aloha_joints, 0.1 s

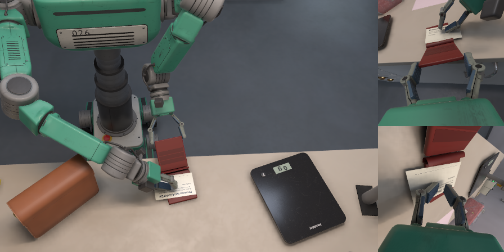R joints 92 -3 76 54 127 43 -132, 615 168 927, 8 68 -73, 9 72 69, 15. L joints 136 1 30 141 -144 -71 -20, 465 178 955, 86 9 -51, 10 -100 -1, 89. Torso joints 287. Base. Camera 1109 59 2060, -52 15 -84, 16 98 8
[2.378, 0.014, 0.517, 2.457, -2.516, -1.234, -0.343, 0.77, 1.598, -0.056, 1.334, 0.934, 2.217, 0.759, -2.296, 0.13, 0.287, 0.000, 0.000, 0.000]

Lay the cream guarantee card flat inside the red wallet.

[2.502, 0.092, 0.524, 2.403, -2.357, -0.934, -0.536, 0.74, 1.597, -0.058, 1.334, 0.932, 2.216, 0.759, -2.296, 0.13, 0.287, 0.000, 0.000, 0.000]
